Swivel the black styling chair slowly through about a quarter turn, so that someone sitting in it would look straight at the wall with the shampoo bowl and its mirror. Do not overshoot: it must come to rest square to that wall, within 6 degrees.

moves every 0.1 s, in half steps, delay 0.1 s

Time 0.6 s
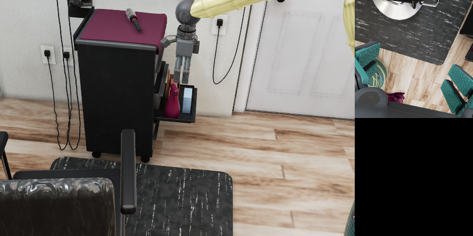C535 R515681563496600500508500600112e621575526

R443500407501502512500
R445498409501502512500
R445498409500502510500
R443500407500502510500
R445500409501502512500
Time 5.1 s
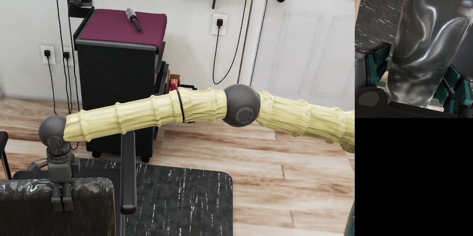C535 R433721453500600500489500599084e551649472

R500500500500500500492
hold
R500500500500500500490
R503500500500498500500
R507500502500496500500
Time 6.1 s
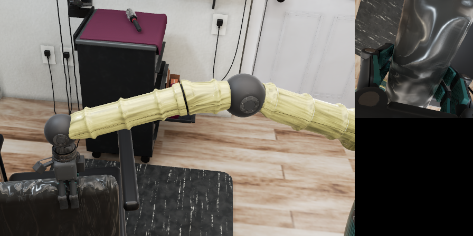C535 R437721455500600500482500598078e553642474

R529500518502482499500
R529500518502482499500
R528500519502482499500
R528500519502482499500
R526500520502482499500
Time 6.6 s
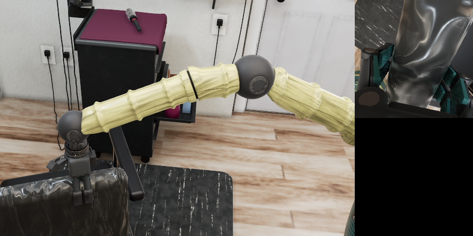C535 R444721459499600500466500594078e558631478

R526500520502482499500
R524500522502482499500
R524500522502482499500
R524498524502482499500
R524498524502482499500
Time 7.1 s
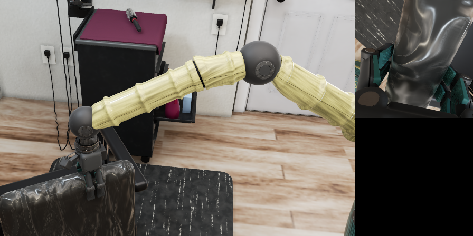C535 R450721465499600499452500588078e562623484

R522498526502482499500
R521498524502482499500
R521498527502482499500
R520498525502482499500
R518498527502482499500
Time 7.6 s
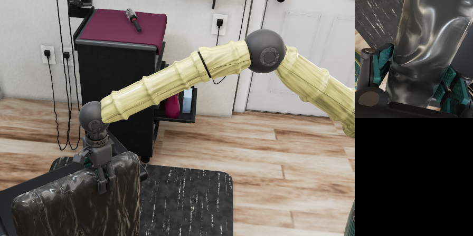C535 R456721471500600500439500579078e565617490

R518498527502482499500
R518498529502482499500
R518498529500482500500
R515498529502482499500
R515498529502484499500
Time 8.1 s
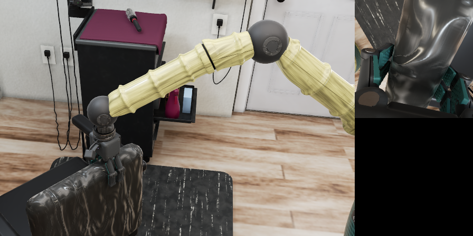C535 R460721478500600500427500568078e568614497

R515498529502484499500
R513498530502482499500
R512498531500482500500
R512498531502482499500
R512498531502482499500
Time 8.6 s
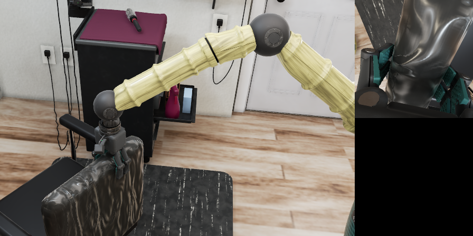C535 R463721486500600500417500556078e570612504

R509498531502482499500
R509498531502482499500
R509498531500482500500
R507498532502482499500
R506498534502482499500
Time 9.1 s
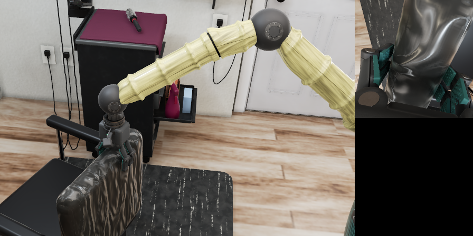C535 R465721494500600500410500543078e572611512

R505498532502482499500
R505498532502482499500
R503498533500482500500
R503500533500482500500
R500498533502482499500
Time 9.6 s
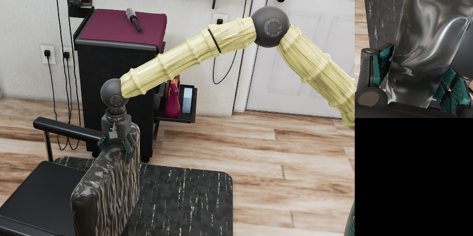C535 R465721502500600499404500528078e573612519

R500498530502484499500
R500498526502486499500
R500498523502488499500
R500498520502490499500
R499498516502492499500
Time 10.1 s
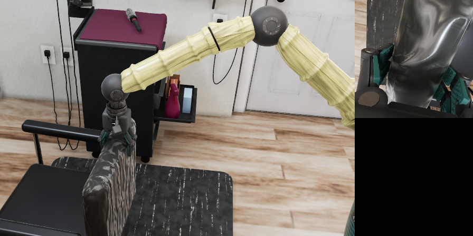C535 R465721509500600499401500515078e574614524

R500498513502494499500
hold
hold
R501500504503498500500
hold
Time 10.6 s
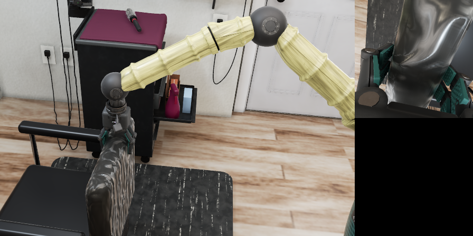C535 R464721510500600500401500512078e574615526

R501498504502498499534
hold
R501494504
R502490499
R500488497
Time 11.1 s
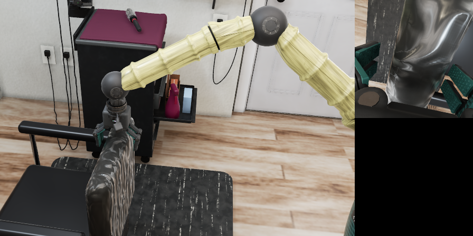C535 R465720511500600500401500512112e574615526

R499474498
R500456500
R500430500
R500410497
R500398497
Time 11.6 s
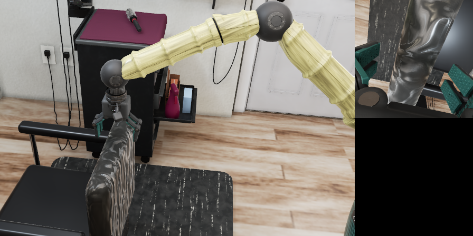C535 R464708511500600500401500511112e576611525

R499392498
R499402498
R499416498
R499446498
R502476499
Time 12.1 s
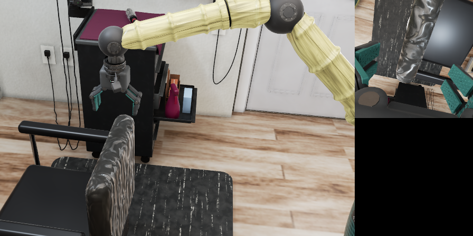C535 R464682511500600500401500511112e582603523

hold
R500502500
hold
hold
hold
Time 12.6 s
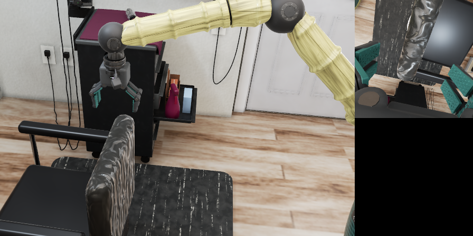C535 R464681511500600500401500511112e582603522

hold
hold
hold
hold
hold
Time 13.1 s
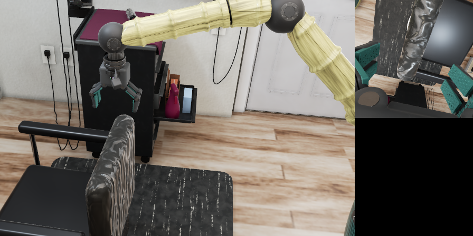C535 R464681511500600500401500511112e582603522

done
